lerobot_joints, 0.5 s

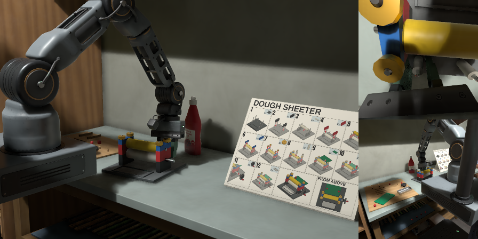R joints 7 46 102 -8 40 -25, 486 -71 46, -15 -7 -99, -42 91 0, 28. Torso joints 450. Base. Camera -605 -1067 483, 74 64 -22, 66 -75 0
{"j1.pos": 7.2, "j2.pos": 46.1, "j3.pos": 102.2, "j4.pos": -8.3, "j5.pos": 40.4, "j6.pos": -25.3, "grip.pos": 30, "t1.pos": 449.8, "forward.pos": 0.0, "left.pos": 0.0, "turn_left.pos": 0.0}

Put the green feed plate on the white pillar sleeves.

{"j1.pos": 4.6, "j2.pos": 33.2, "j3.pos": 106.7, "j4.pos": -7.9, "j5.pos": 47.3, "j6.pos": -33.5, "grip.pos": 30, "t1.pos": 449.8, "forward.pos": -0.1, "left.pos": 0.0, "turn_left.pos": 0.0}
